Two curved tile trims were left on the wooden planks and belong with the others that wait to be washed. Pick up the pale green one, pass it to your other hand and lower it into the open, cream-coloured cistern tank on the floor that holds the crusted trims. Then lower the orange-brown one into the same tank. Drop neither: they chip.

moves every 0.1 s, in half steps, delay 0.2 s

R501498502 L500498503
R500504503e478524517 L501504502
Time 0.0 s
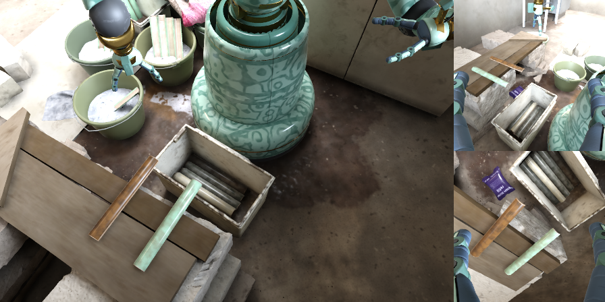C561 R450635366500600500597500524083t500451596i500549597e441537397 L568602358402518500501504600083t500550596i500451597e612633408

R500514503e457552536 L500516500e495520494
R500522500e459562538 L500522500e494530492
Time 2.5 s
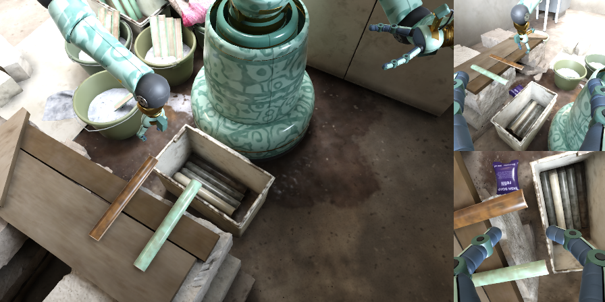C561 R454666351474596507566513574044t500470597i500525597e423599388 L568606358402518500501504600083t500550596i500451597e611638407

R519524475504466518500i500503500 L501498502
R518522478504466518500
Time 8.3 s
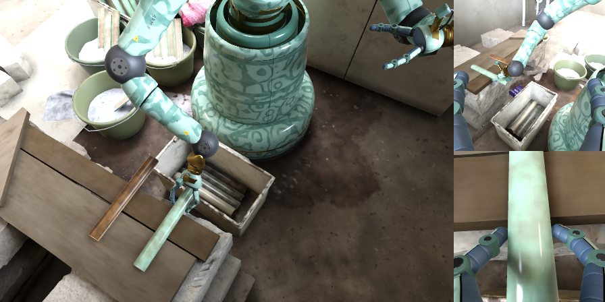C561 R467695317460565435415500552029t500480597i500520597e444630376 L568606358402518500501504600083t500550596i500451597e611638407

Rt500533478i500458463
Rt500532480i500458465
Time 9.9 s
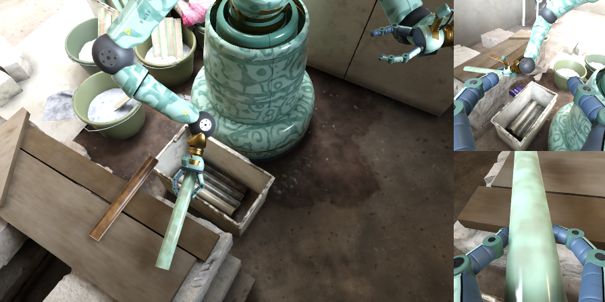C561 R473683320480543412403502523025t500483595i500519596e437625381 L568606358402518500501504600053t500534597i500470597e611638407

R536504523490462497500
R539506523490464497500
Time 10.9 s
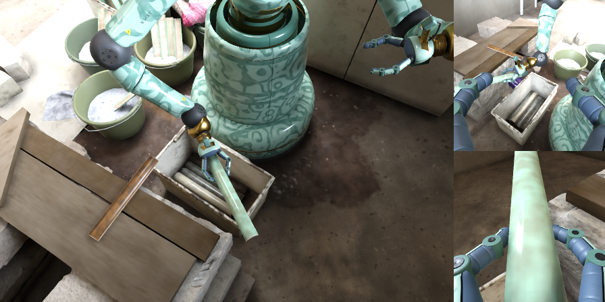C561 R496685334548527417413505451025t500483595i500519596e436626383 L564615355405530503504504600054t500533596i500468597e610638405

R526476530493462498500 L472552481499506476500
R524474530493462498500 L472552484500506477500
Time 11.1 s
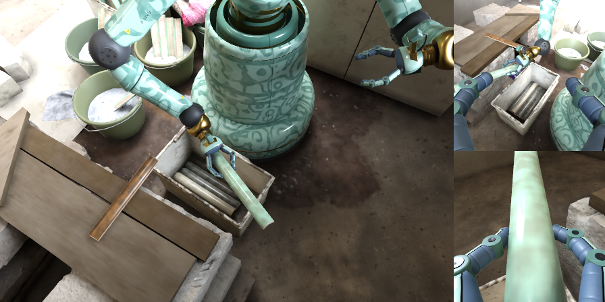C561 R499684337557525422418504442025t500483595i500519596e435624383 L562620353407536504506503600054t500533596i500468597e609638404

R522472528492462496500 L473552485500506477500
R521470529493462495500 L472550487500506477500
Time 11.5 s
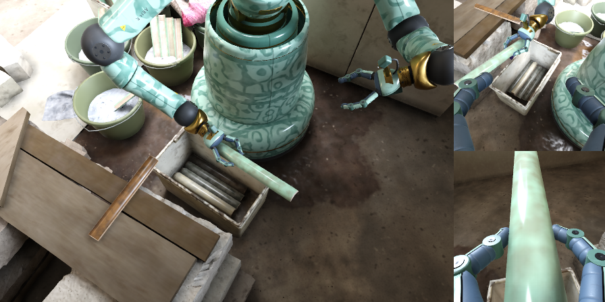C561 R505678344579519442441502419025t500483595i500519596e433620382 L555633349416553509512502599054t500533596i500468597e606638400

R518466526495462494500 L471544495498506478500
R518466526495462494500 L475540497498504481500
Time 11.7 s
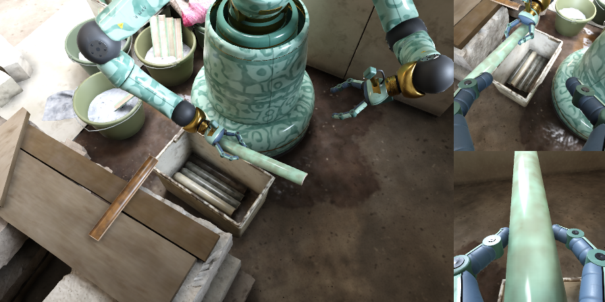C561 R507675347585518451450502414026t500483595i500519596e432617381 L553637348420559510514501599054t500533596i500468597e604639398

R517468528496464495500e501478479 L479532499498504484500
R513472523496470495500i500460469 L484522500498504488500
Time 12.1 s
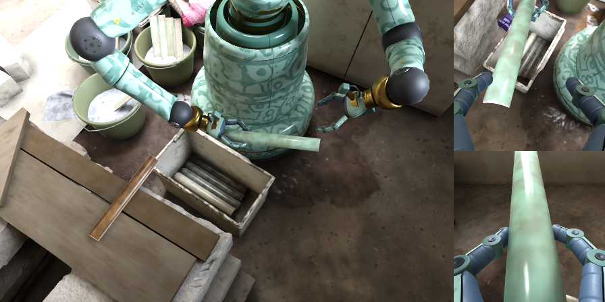C561 R510668352596514475474501403026t500483595i500519596e432613377 L548646347429569512517500598054t500533596i500468597e602639396

R504494505 L500502503499500498500
R501498502
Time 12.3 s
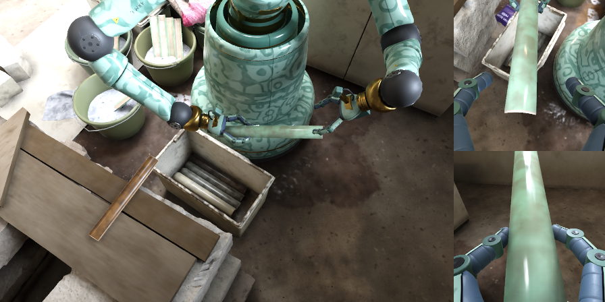C561 R511667354598513482482500402026t500483595i500519596e432612377 L547647347430570513518500598054t500533596i500468597e601639396

hold
hold
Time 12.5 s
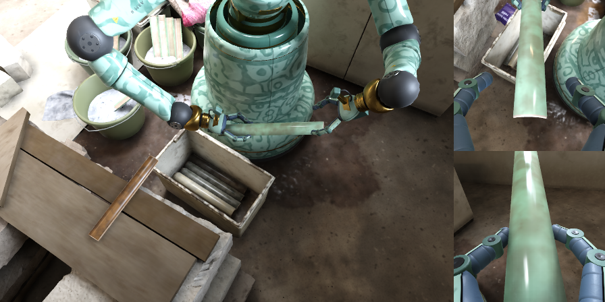C561 R511666354598513482482500402026t500483595i500519596e432612377 L547647347431571512518500598054t500533596i500468597e601639396

hold
hold
L501496502
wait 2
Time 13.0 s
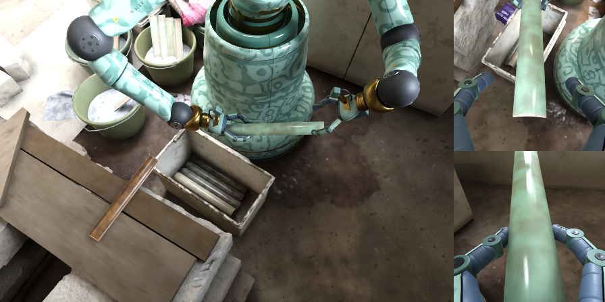C561 R511667354598513482482500402026t500483595i500519596e432612377 L547647347431571512518500598054t500533596i500468597e601639396

hold
L487516506
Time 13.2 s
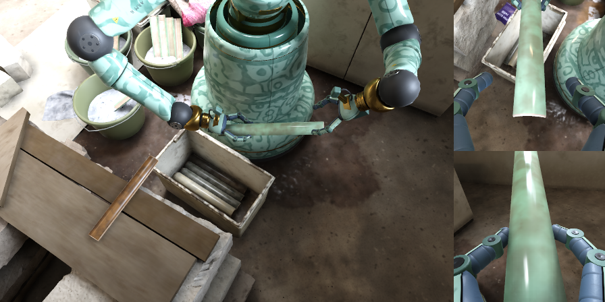C561 R511667354598513482482500402026t500483595i500519596e432612377 L547647347431571512518500598054t500533596i500468597e601639396

L473534508500498500500
L469544509
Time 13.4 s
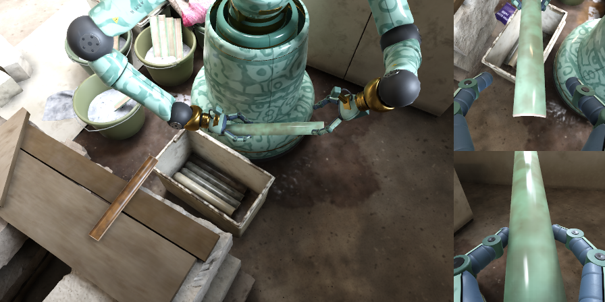C561 R511667354598513482482500402026t500483595i500519596e432612377 L545650348430571512518500598054t500533596i500468597e601640396

L469544509500498500500
L473536508500496500500
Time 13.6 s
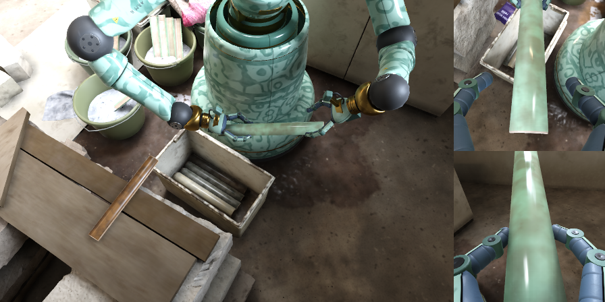C561 R511667354598513482482500402026t500483595i500519596e432612377 L542653349430571512517500599054t500533596i500468597e599642398

L481526505
L490512503
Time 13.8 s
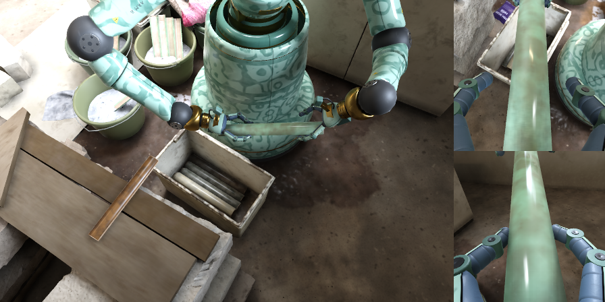C561 R511667354598513482482500402026t500483595i500519596e432612377 L539658349430571511515500599054t500533596i500468597e597643399

Le490504500
hold
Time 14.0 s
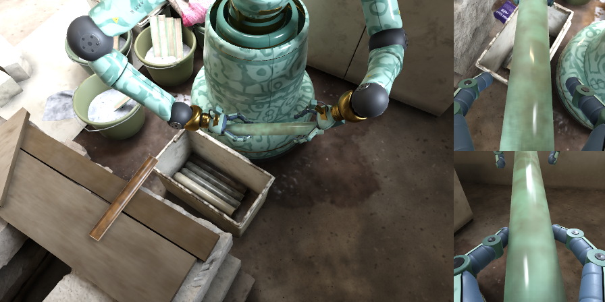C561 R511667354598513482482500402026t500483595i500519596e432612377 L538659349430571511515500599054t500533596i500468597e596644399

hold
L501500502t500493500i500505500
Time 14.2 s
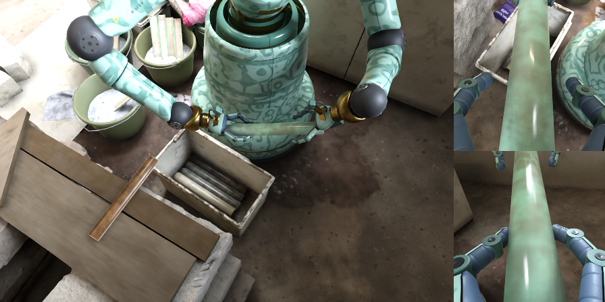C561 R511667354598513482482500402026t500483595i500519596e432612377 L538659349430571511515500599054t500533596i500468597e596644399

Lt500487500i500511500
Li500511500
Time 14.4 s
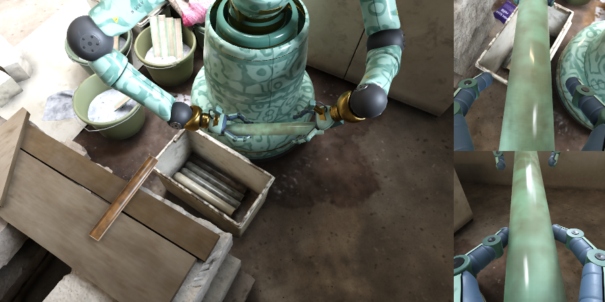C561 R511667354598513482482500402026t500483595i500519596e432612377 L538659349430571511515500599052t500531596i500469597e596644399

Lt500490500i500512500
Lt500494499i500509498
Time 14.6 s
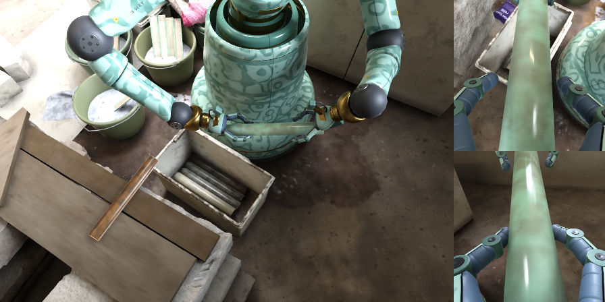C561 R511667354598513482482500402026t500483595i500519596e432612377 L538659349430571511515500599035t500522597i500476597e596644399

Lt500481493i500527488
Lt500470483i500539472
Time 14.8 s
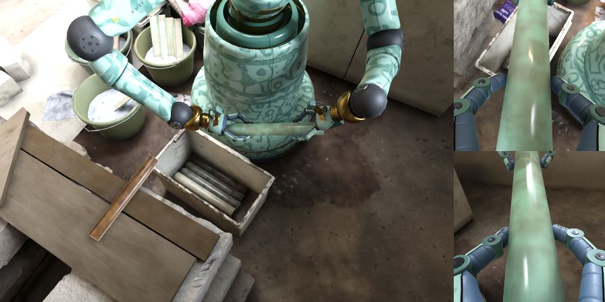C561 R511667354598513482482500402026t500483595i500519596e432612377 L538659349430571511515500599028t500519597i500480597e596644399

Lt500468480i500540469
Rt500523489i500465479 Li500540470
Rt500508498i500486496 Lt500470482i500540471
Rt500499500i500501500
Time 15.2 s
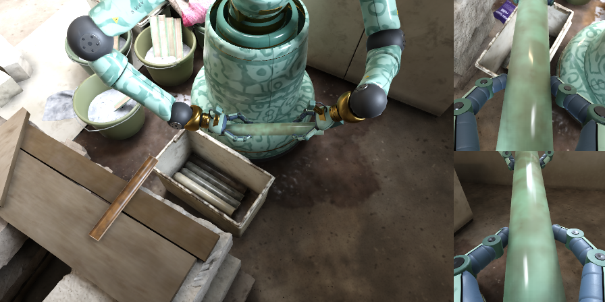C561 R511667354598513482482500402026t500482596i500519596e432612377 L538659349430571511515500599025t500517595i500481596e596644399

Rt500497500i500503500
Rt500496500i500504500
Rt500487500i500512500
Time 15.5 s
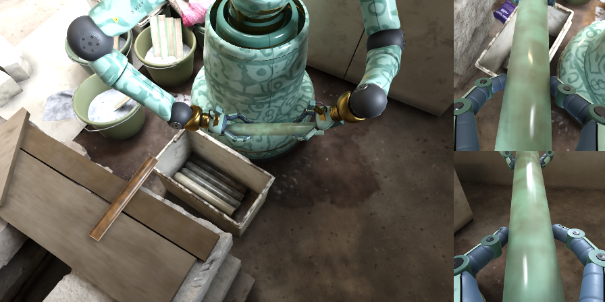C561 R511667354598512482482500402031t500480596i500521597e432612377 L538659349430571511515500599025t500517596i500481596e596644399

Ri500511500
Rt500492500i500508500 L501498502
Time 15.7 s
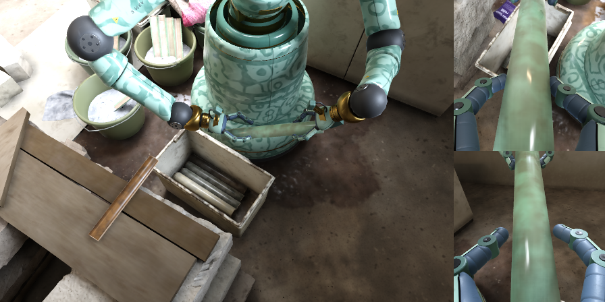C561 R511667354598512482482500402038t500476596i500525597e432612377 L538659349430571511515500599025t500517596i500481596e596644399

Ri500503500 L501498502500500500500
hold
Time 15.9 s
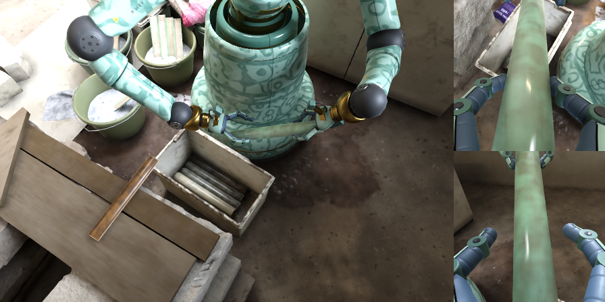C561 R511667354598512482482500402053t500468596i500532597e432612377 L538659349430571511515500599025t500517596i500481596e596644399

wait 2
R501496502
hold
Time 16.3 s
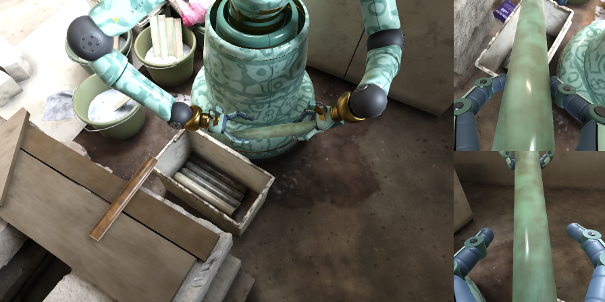C561 R511667354598512482482500402054t500468596i500533597e432612377 L538659349431571511515500599025t500517596i500481596e596644399

R498494501
R488478504
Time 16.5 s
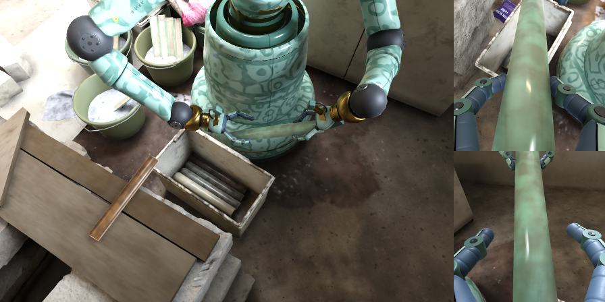C561 R511666354598512482482500402054t500468596i500533597e432612377 L538659349431571511515500599025t500517596i500481596e596644399

R475464507500502500500
R467470510502514499500 L501502502500498500500
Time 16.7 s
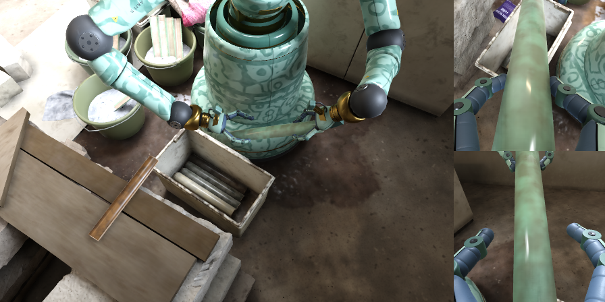C561 R510665354598512482482500402054t500468596i500533597e431610378 L538660349431571511515500599025t500517596i500481596e596644399

R466488515503528500500 L502506503500494500500
R464502519503536500500 L501512504500490500500
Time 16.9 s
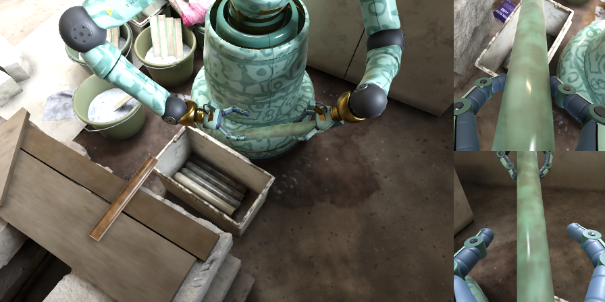C561 R507661355597512478478501403054t500468596i500533597e428607381 L538660349431571511515500599025t500517596i500481596e596644400

R462510520504538499500 L498518504500488500500
R463514521504538499500 L497528505503486500500
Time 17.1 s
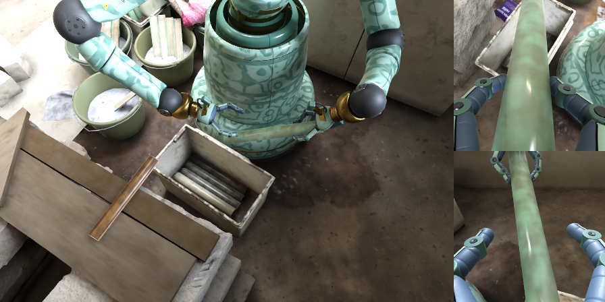C561 R503661357593513466465502406054t500468596i500533597e426606384 L538661350430571508511500599025t500517596i500481596e596645401

R466516522503538500500 L495534507502482499500
R466518522503540500500 L492540506502480499500
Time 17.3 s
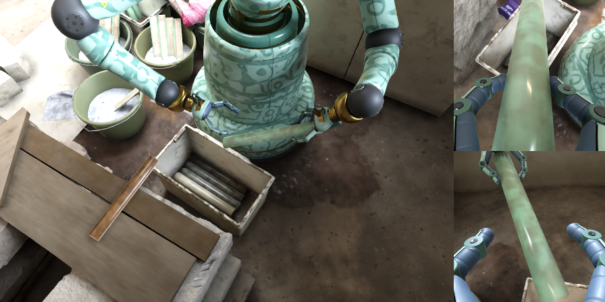C561 R498663359587513453452504412054t500468596i500533597e425606386 L537664350430571505506499600025t500517596i500481596e596646403

R466518522503540498500 L489544509502478499500
R467520523503538498500 L486548508500478497500
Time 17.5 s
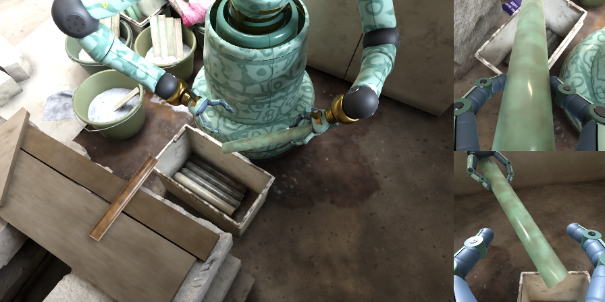C561 R494665361579514441440505420054t500468596i500533597e425607388 L537669350430572501499498600025t500517596i500481596e595648406

R469520522502538499500 L485552510502480496500
R469522519502540499500 L485554510502482493500e474516525
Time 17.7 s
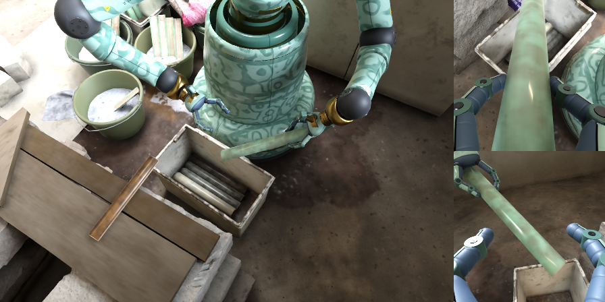C561 R491667363570514430429506430054t500468596i500533597e425609389 L535674351431573495491498600025t500517596i500481596e594649409

R471524518502540499500 L482554509501482492500
R472524517500538500500 L480556511501484489500
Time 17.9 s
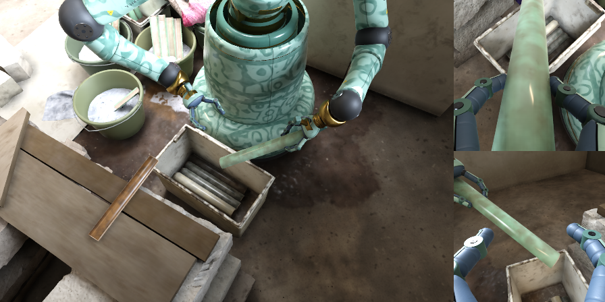C561 R487670364559514421420507441054t500468596i500533597e426612390 L533680352434574491484497599025t500517596i500481596e591651412

R473524514501538502500 L482556512501486489500
R472524510504538502500e515532503 L482554512502488486500
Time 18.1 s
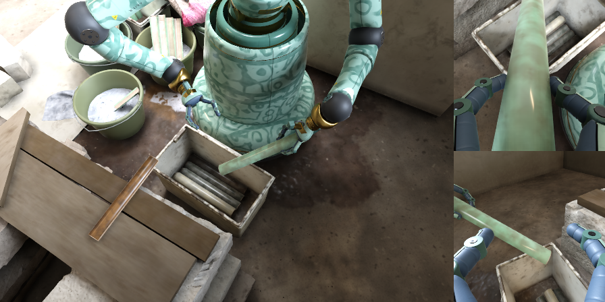C561 R484673366547514413412507453054t500468596i500533597e428616391 L531686353437577488478497597025t500517596i500481596e588652414

R470524504504538502500 L483548511502490486500
R468522495505538503500 L485542510500492487500
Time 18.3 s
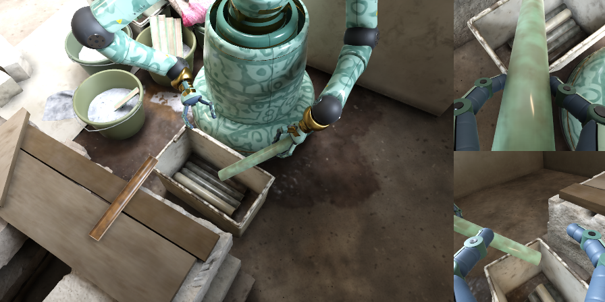C561 R480675367534516407406507466054t500468596i500533597e429620391 L529692354442580485473498596025t500517596i500481596e586653415

R464518487509538505500 L486534508500492490500
R459514477515536506500 L492526506501494494500
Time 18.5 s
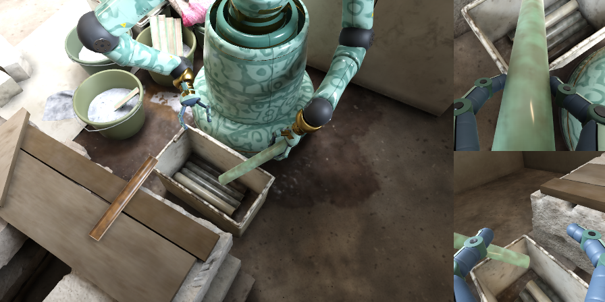C561 R476678366521518404402507480054t500468596i500533597e430622392 L528697355446583484470499595025t500517596i500481596e583654416

R454508468519534505500 L494518505500496497500
R449504461521532504500
